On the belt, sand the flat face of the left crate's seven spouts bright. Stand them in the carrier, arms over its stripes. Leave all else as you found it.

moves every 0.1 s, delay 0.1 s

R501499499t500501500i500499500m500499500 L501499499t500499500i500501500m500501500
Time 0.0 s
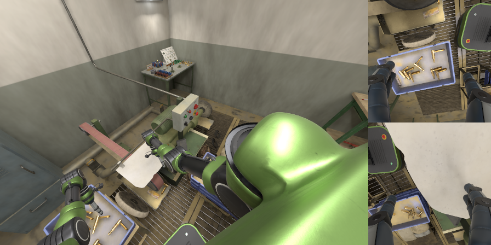C545 R451723372500600500435500576126t500425646i512574647m488574647e493636323 L367723299500600500565500424126t500575645i512426647m488426647e409637251 E459544

R505498505503500501500t500505500i500495500m500495500 L498498499501501501500t500491500i500509500m500509500
R510496514507500504500 L492496499503501504500t500488500i500512500m500512500
R520492526512499507500t500504500i500496500m500496500 L484493498506502507500t500489500i500511500m500511500
R531487536517499509500t500504500i500496500m500496500 L478489498509503510500t500489500i500511500m500511500
R541479540521499510500t500504500i500496500m500496500 L474485497510505512500t500489500i500511500m500511500
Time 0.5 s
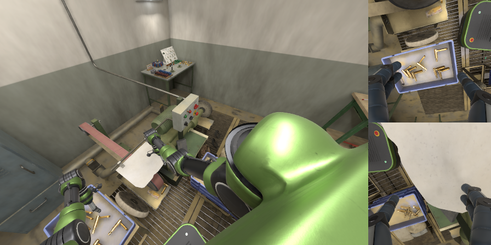C545 R454722377496600507435492575120t500431646i512568647m488568647e496640321 L364722299496600503564505424106t500562646i512439647m488439647e410638249 E459544

R548472539522500511500t500504500i500496500m500496500 L473482496511505513500t500489500i500511500m500511500
R553466535522501510500t500504500i500496500m500496500 L473479494511505514500t500489500i500511500m500511500
R556461530522501510500t500504500i500496500m500496500 L474477492511505514500t500489500i500511500m500511500
R557458524521502509500t500504499i500497499m500497499 L475474490510505514500t500489500i500511500m500511500
R558455519519502508500t500504499i500497499m500497499 L476472488510505515500t500489500i500512500m500512500
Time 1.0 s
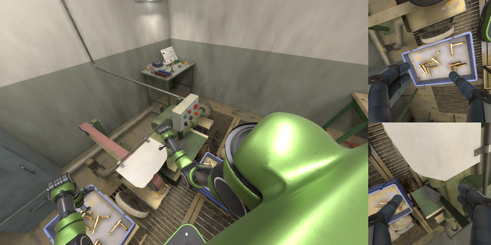C545 R471710392482592534438462569106t500438646i512561647m488561647e513652311 L353715298480596518556527422072t500545646i512456647m488456647e414646241 E459544

R558453515518502507500t500504500i500496500m500496500 L479469487510505515500t500496499i500504499m500504499
R558452511517502507500t500506500i500495500m500495500 L481467486510505515500t500483497i500513498m500513498
R558451509516502507500t500506500i500495500m500495500 L483465484510505514500t500496499i500503499m500503499
R558451507515503508500t500505500i500495500m500495500 L484464483510505514500t500485497i500512498m500512498
R558451508514503508500t500505500i500495500m500495500 L485463482510505514500t500505501i500497501m500497501
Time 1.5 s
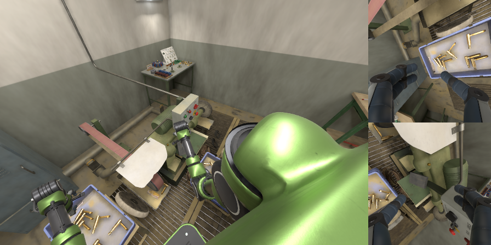C544 R493692398474580554445441559092t500446645i512554646m488554646e525659300 L344703294464587532544547423044t500530644i512469646m488469646e420652231 E459544

R557451509514503508500t500506500i500495500m500495500 L487462482510505514500
R557452513513502508500t500505500i500495500m500495500 L488461481510505514500
R557453517512502509500t500505500i500495500m500495500 L489460481510505514500
R556455523511502510500t500505500i500495500m500495500 L489460481511505514500
R555457529510502510500t500505500i500495500m500495500 L490461482511505514500
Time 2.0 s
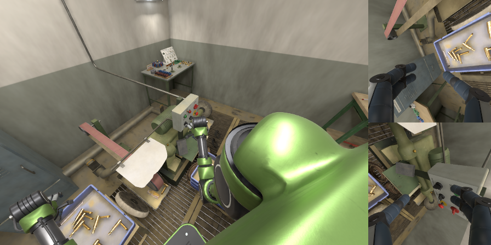C544 R515674404467566568454426550077t500453645i512547646m488547646e532661297 L339688288452575546529563428051t500535645i512466647m488466647e425657223 E459544

R555461534509502510500t500505500i500495500m500495500 L490461482511505514500
R554463538508502510500t500505500i500495500m500495500 L491462483511505514500
R554464540506503510500t500505500i500495500m500495500 L491462483511505514500
R553465541506503510500t500505500i500495500m500495500 L491462483511505514500
R553464542505504509500t500505500i500495500m500495500 L490462483511505514500
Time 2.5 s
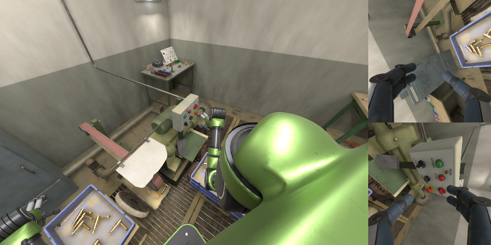C544 R535659418461553575466416542062t500461645i512540646m488540646e539657308 L335673282444557559512577437051t500535645i512466647m488466647e430660216 E459544

R553464541504504509500t500505500i500495500m500495500 L490463482510505514500
R553463540504504508500t500505500i500495500m500495500 L490463482510505514500
R552462539503505508500t500505500i500495500m500495500 L490463482510505514500
R548464535503505507500t500505500i500495500m500495500 L491466482510504513500
R542467529502505506500t500505500i500495500m500495500 L492470484508503512500
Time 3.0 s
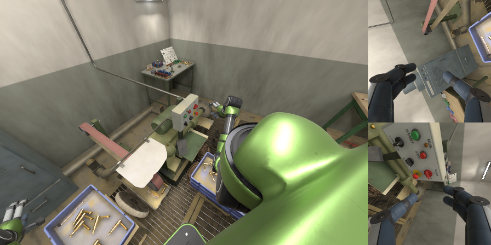C544 R555645435459545580479411539048t500468645i512533647m488533646e550647324 L331658276439538570493585448051t500535645i512466647m488466647e434661211 E459544

R531475520t500505500i500495500m500495500 L494478487506502509500
R518484511501502502500t500505500i500495500m500495500 L496487492
Rt500505500i500495500m500495500 L498494495502500503500
R502496500t500505500i500495500m500495500
Rt500505500i500495500m500495500
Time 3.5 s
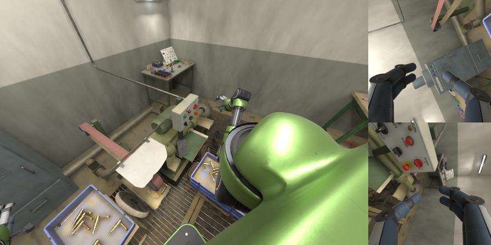C544 R564638442460542582484409539033t500476645i512526647m488526647e557640332 L329651272438527573483587453051t500535645i512466647m488466647e435662208 E459544

Rt500505500i500495500m500495500
Rt500505500i500495500m500495500
Rt500505500i500495500m500495500
Rt500505500i500495500m500495500 L500499498
R500498497t500505500i500495500m500495500 L499499497
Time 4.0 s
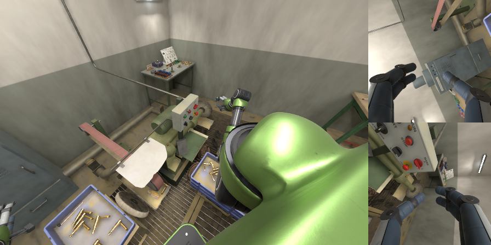C544 R564638442460542582484409539018t500483645i512518647m488518647e557640332 L329651272437527573483587453051t500535645i512466647m488466647e436662208 E459544

R500498496t500505500i500495500m500495500
Rt500505500i500495500m500495500
Rt500505500i500495500m500495500
Rt500505500i500495500m500495500
Rt500505500i500495500m500495500
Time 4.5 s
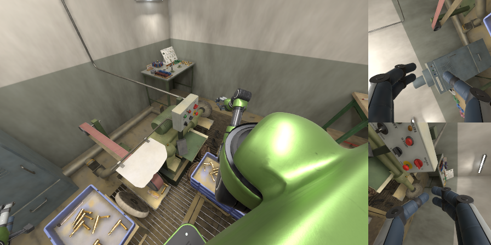C544 R564638441460542582484409539003t500491645i512511647m488511647e557640332 L329651272437527573483587453051t500535645i512466647m488466647e436662208 E459544

Ri500495500m500495500
Rt500501500i500497500m500497500 L500500498
R499501498t500508496i500494497m500494497 L500502498
R499505498t500519490i500486493m500486493e499506500 L500506498e500506500
R500511498t500527482i500478488m500478488e499512501 L500512498e499513500
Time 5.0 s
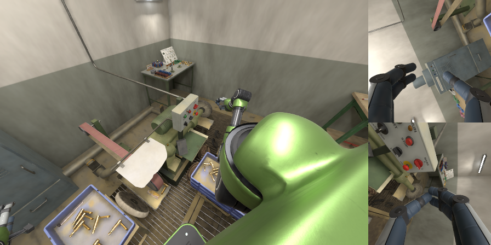C544 R564638441460542582484409539000t500497644i512505646m488505646e557640332 L329651272437527573483587453051t500535645i512466647m488466647e436662208 E459544

R500517499t500521487i500483491m500483491e500519501 L500518498e499520501
R500522499t500513492i500488494m500488494e500524501 L500524498e499525501
R500528499t500505497i500495498m500495498e499528500 L500529499e500528500
R500534498t500499500i500500499m500500499e499531498 L500535499e502530499
R500534498t500496501i500503501m500503501e499532498 L500535498e502530499
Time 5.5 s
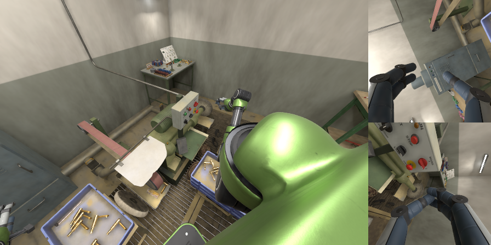C544 R565637444461542582484409539000t500500642i512503645m488503645e558637334 L329650276438527573483587453051t500535645i512466647m488466647e436659211 E459544

R500532498e499531499 L500533498e501530500
R500529498t500497501e499530500 L500530498e500530500
R500528498e499530500 L500530498e499530500
R500529498e499530500 L500530498e499530500
R500528499e500530501 L500529499e499530501
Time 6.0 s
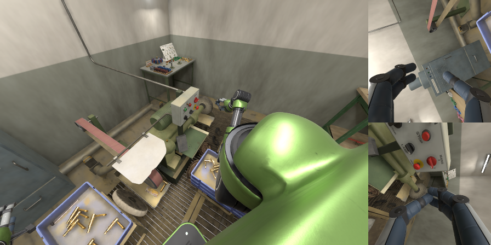C544 R566637442461542582484409539000t500498643i512505646m488505646e558637331 L329651274438527574483587454051t500535645i512466647m488466647e436659209 E459544

R500528499e499530501 L500529499e499530501
R500529499e499530500 L500530499e499530500
R500528498e499530500 L500529498e499530500
R499529498e499530500 L500530498e500530500
R499527498i500502501m500502501e499530500 L500529498e499530500
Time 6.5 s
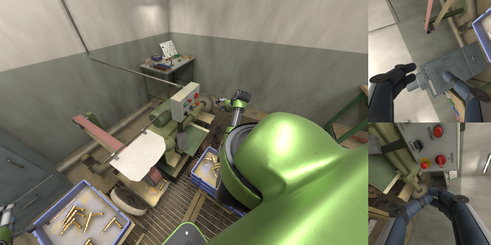C545 R567640441461542582484409539000t500498643i512505646m488505646e559640331 L330654273438527573483587453051t500535645i512466647m488466647e437662208 E459544

R500528498e499530500 L500529498e499530500
R500528498e500530500 L500530498e499530500
R500529499e500530500 L500530499e499530500
R500529499i500501500m500501500e500530500 L500530499e499530500
R500528499e500530501 L500529499e499530501
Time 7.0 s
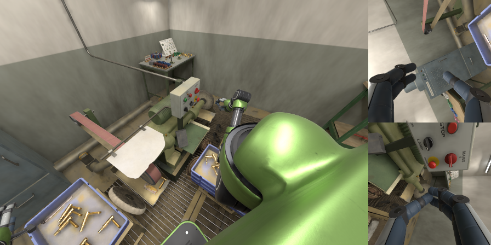C545 R564642439461542582484409539000t500497643i512506646m488506646e556642329 L327655270438527573483587453051t500535645i512466647m488466647e435663206 E459544

R500529498e499530500 L500530498e499530500
R500529498e499530500 L500530498e499530500
R500529498e499530500 L500530498e499530500
R500528498e499530500 L500530499e499530500
R500528499i500499500m500499500e500530501 L500529499e499530501
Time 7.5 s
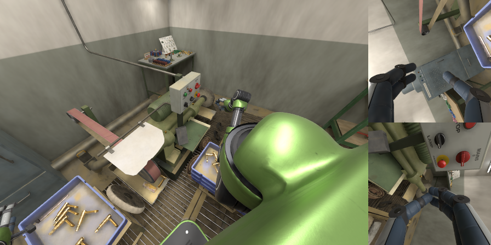C544 R564637448460542582484409539000t500497643i512506646m488506646e557637338 L328650279438527573483587453051t500535645i512466647m488466647e436658214 E459544

R500525499e500529502 L500526499e497530501
R500521499t500500501e500526503 L500521499e496528502
R500514498e500520502 L499515498e496521502
R500508498t500501500 L499509498
hold
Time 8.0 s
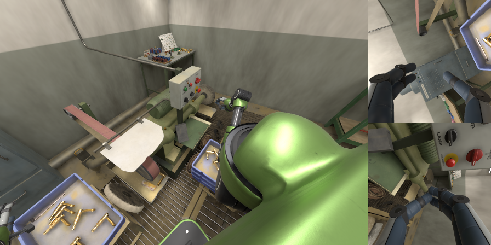C545 R566634439462542582485409539000t500497644i512506646m488506646e557636330 L327647274439527574482587454051t500535645i512466647m488466647e433658208 E459544

Ri500499500m500499500
hold
Ri500498499m500498499
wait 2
R499500499 L500501499
R499502499e499504500 L500503499e500504500
R499507499e499509500 L500508499e499508500
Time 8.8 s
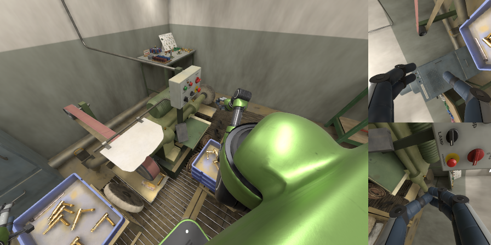C544 R564634440460542582484409539000t500497644i512506646m488506646e557636330 L329647270437527573483587453051t500535645i512466647m488466647e436658206 E459544

R500513498e500515500 L500514499e499515500
R500519498e500521500 L500520499e499521500
R500525498e500526500 L500526499e500526500
R500530499e499530499 L500531499e501529500
R500535499e499532498 L500536498e503530499
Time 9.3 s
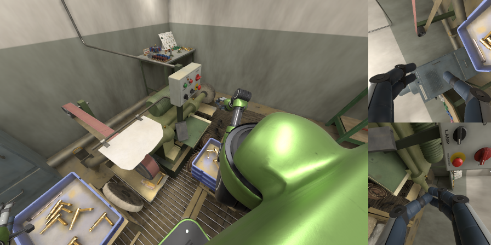C545 R564637443460542582484409539000t500497644i512506646m488506646e557638334 L328650275438527573483587453051t500535645i512466647m488466647e435660210 E459544

R500534499e499531498 L500535498e502530499
R500532499e499531499 L500533498e501529499
R500529499e499530500 L500530499e500529500
R500528499e499530500 L500530499e500529500
R500527498e500529500 L500528499e499529500
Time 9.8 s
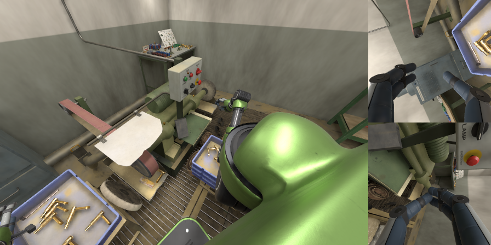C545 R569638438460542581484409539000t500497644i512506646m488506646e563638328 L335651268437527573483587453051t500535645i512466647m488466647e443660204 E459544

R500526498e500529500 L500527499e499529501
R500527498e500529500 L500528499e499529500
R500527499e500529500 L500528499e499529500
R500529499e499529500 L500530499e500529500
R500528499e500529500 L500529498e500529500
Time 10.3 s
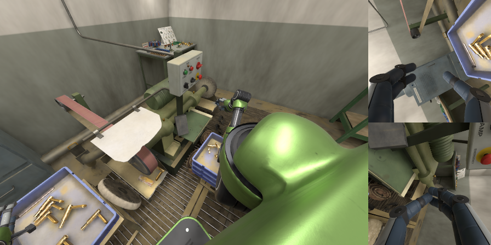C545 R565638442460542582484409539000t500497644i512506646m488506646e558638332 L329652273437527573483587453051t500535645i512466647m488466647e437660209 E459544

R500527499e500529500 L500528498e499529500
R500527499e500529500 L500528498e499529500
R500528499e499529500 L500529499e499529500
R500527499e500529500 L500528499e499529500
R500527499e500529500 L500529499e499529501
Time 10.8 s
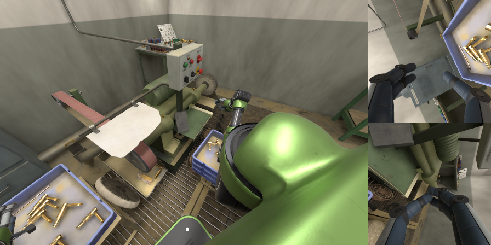C544 R564637444460542582484409539000t500497644i512506646m488506646e557637334 L329650274437527573483587453051t500535645i512466647m488466647e436658210 E459544

R500528499e499530500 L500529499e499529500
R500528499e499530500 L500529499e499529500
R500528499e499530500 L500529499e499529500
R499528499e499530500 L500529499e499529500
R500528499e499530500 L500529499e499529500
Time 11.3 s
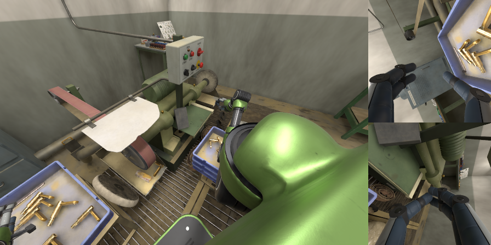C544 R564640442460542582484409539000t500497644i512506646m488506646e556639332 L328653273437527573483587453051t500535645i512466647m488466647e436661209 E459544

R500528498e499530500 L500529499e499529500
R500526498e500529501 L500527499e498529501
R500522498e500528502 L500523499e497529502
R500516499e500522502 L500517499e497523502
R500509499 L499511499e497515501
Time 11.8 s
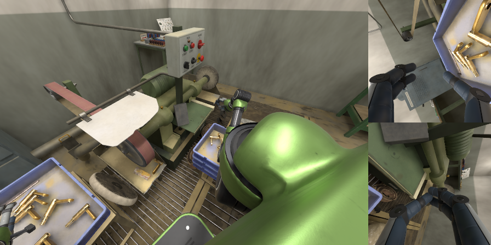C544 R564638440461542582485409539000t500497644i512506646m488506646e556639331 L327651274438527574483587454051t500535645i512466647m488466647e433661209 E459544

R500504499
hold
hold
hold
B500500502
B497502511
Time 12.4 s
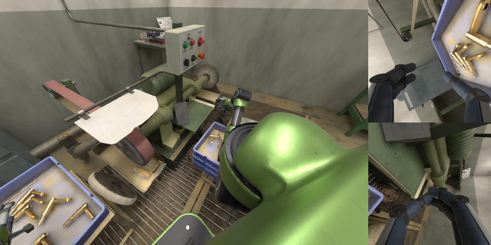C544 R567634439461542582485409539000t500497644i512506646m488506646e559636329 L329647272438527574483587454051t500535645i512466647m488466647e435658207 E459544

B493505527
R499498498 L500500498 B489508545
B486511558
B483512566
B483512569
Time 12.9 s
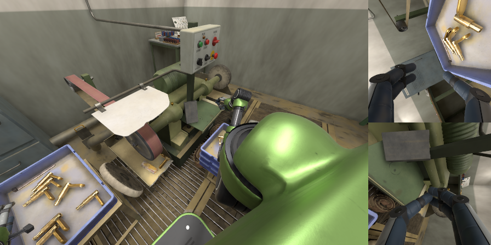C544 R559636442458542580483409538000t500497644i512506646m488506646e555638332 L328649266435527571484587453051t500535645i512466647m488466647e436660205 E459544

B484511565
B487510555
B490507541
B495504523
hold
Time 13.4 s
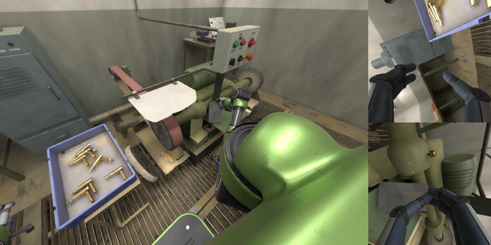C544 R563633442460542582484409539000t500497644i512506646m488506646e556635333 L328647274438527573483587454051t500535645i512466647m488466647e434657210 E459544

hold
hold
hold
hold
hold
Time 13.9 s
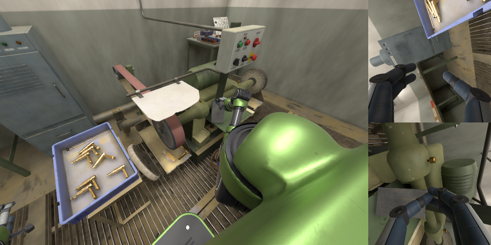C544 R566633442461542582485409539000t500497644i512506646m488506646e557635333 L328646276439527574482587454051t500535645i512466647m488466647e434657211 E459544

hold
E503501
E521508
E552520
E586533
E610542
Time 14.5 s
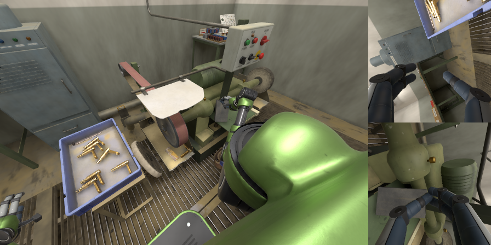C545 R574633440464542584486409540000t500497644i512506646m488506646e561635331 L330646283441527576481587454051t500535645i512466647m488466647e433657214 E463546

E615544
E599538
E566525
hold
hold
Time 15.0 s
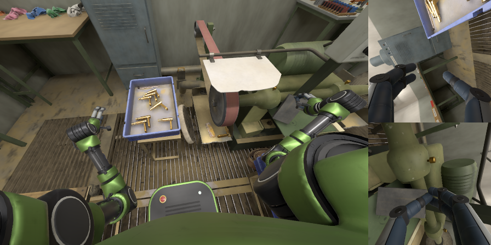C556 R669631379510542590507409541000t500497644i512506646m488506646e604633291 L379644361486527595461587469051t500535645i512466647m488466647e436655250 E493557

hold
hold
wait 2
R503488493501500497500
R507476487502499493500
R511460478503499488500
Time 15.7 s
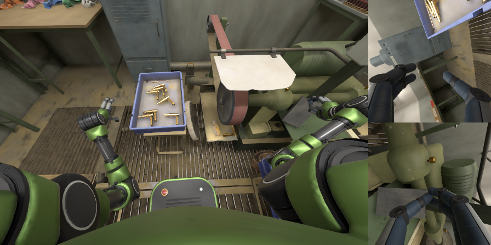C558 R677628364517542589510409540000t500497644i512506646m488506646e606631281 L387642370494527596459587473051t500535645i512466647m488466647e434653255 E496558

R514450471503499484500
R516443467503499482500
R516440465503499481500
R516439465504500481500
R515438466504500481500
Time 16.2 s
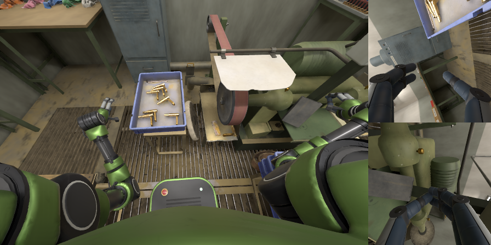C558 R682611354523535591492408537000t500497644i512506646m488506646e609629278 L387642370494527596459587473051t500535645i512466647m488466647e434653255 E496558

R515437468504501481500
R515435471503501480500
R515434475503501480500
R515433478503501480500
R514431483503501481500
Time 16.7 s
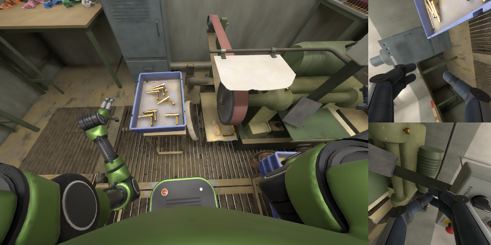C558 R689587343531524592469411533000t500497644i512506646m488506646e616625275 L387642370494527596459587473051t500535645i512466647m488466647e434653255 E496558

R513430487504502482500
R512429492504502482500
R511429496504502483500
R510429500504501483500
R509430502504501484500
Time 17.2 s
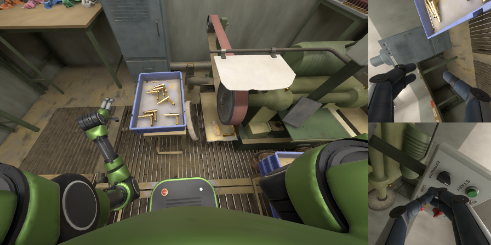C558 R694560339537511592449420530000t500497644i512506646m488506646e625614276 L387642370494527596459587473051t500535645i512466647m488466647e434653255 E496558

R506436504504501486500
R504446504503501489500
R502464503
R501480501501500496500
R500492500501500498500
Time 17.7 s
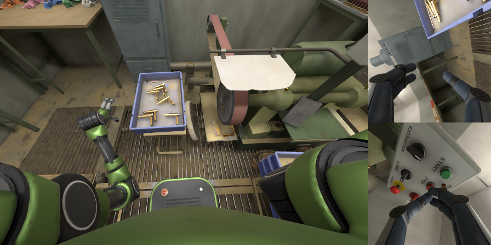C558 R697537340539501592436429528000t500497644i512506646m488506646e631602280 L387642370494527596459587473051t500535645i512466647m488466647e434653255 E496558

hold
hold
hold
hold
hold
R493496507
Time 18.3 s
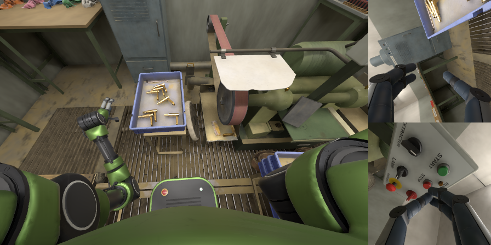C558 R698536340539500592435429527000t500497644i512506646m488506646e631601280 L387642370494527596459587473051t500535645i512466647m488466647e434653255 E496558

R489495516
R488494525
R491496530
R495498528
R497499523
